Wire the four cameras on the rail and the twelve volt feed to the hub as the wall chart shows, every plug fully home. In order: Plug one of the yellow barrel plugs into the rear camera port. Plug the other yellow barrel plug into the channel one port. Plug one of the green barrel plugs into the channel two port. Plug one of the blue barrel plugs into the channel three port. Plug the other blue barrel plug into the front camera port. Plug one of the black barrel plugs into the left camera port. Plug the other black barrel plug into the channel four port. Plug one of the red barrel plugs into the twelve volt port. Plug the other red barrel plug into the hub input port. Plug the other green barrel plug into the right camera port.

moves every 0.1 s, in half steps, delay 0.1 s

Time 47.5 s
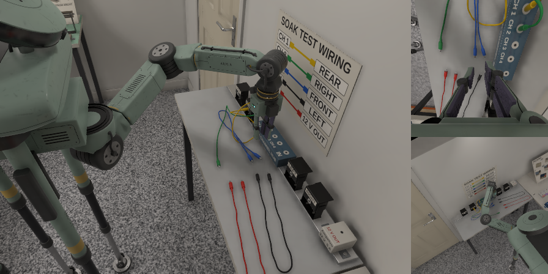C542 R546658429500600500591500542022e467613470

R496584532500466500500e483528520
R498584518500482500500
R498580508
R502564500
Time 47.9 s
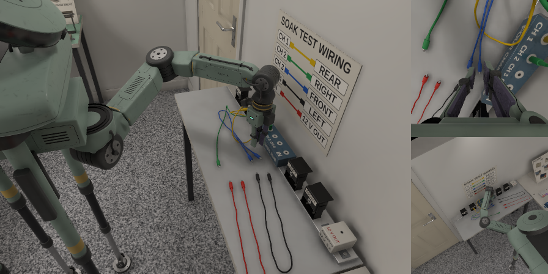C542 R546675436500600499577501563017e464619474

R500548498
R500528498e500508502
R500516500500500500483
hold
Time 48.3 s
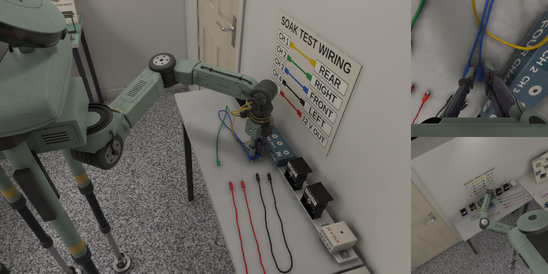C542 R546686436500600500577501563017e464624475

hold
hold
hold
hold
